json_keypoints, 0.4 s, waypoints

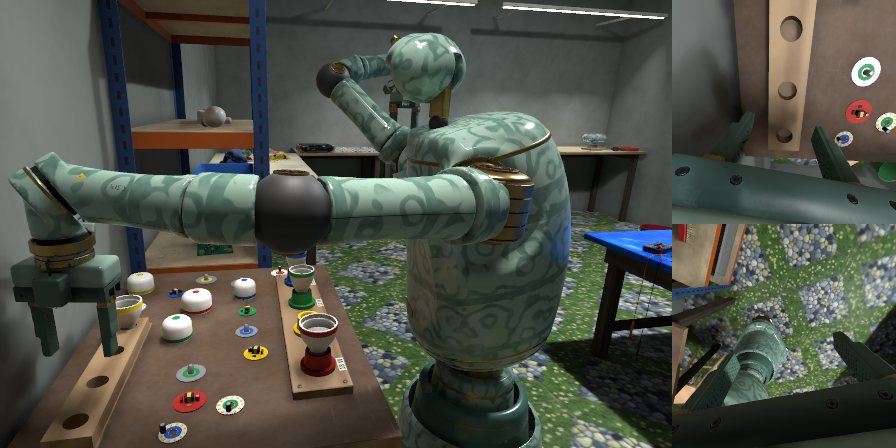R 92 -520 337, 0 1 -100, -68 -73 -1, 110. L 677 321 100, 0 0 -100, -100 2 0, 68. Base. Camera 363 828 411, -4 -96 -27, -100 4 2
{"right": {"points": [91.2, -520.6, 456.8, 135.9, -472.2, 337.3, 47.2, -567.2, 336.3]}, "left": {"points": [677.0, 320.9, 219.7, 633.4, 321.7, 99.6, 721.1, 319.6, 99.8]}, "base": [0.0, 0.0, 0.000]}

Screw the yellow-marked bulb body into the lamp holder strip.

{"right": {"points": [91.7, -520.5, 456.6, 135.8, -472.3, 336.7, 47.1, -567.4, 336.4]}, "left": {"points": [676.5, 321.0, 219.7, 633.5, 321.9, 99.4, 721.1, 319.8, 100.0]}, "base": [3.1, -97.7, 0.000]}
